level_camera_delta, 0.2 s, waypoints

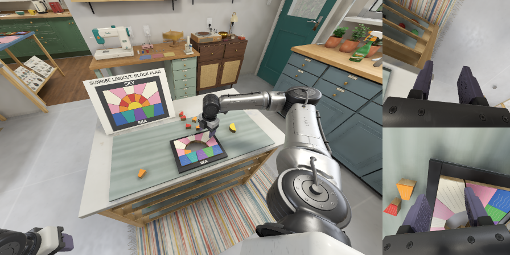R 85 515 447, 0 100 0, 67 0 -74, 56. L -378 501 -14, -1 100 0, -77 -1 -64, 42. Base. Head -60 47. Camera 1321, 0 74 68, 100 0 0

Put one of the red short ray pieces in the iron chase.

R480490520500516500490 L499500501500501500500 B500500500 E501500
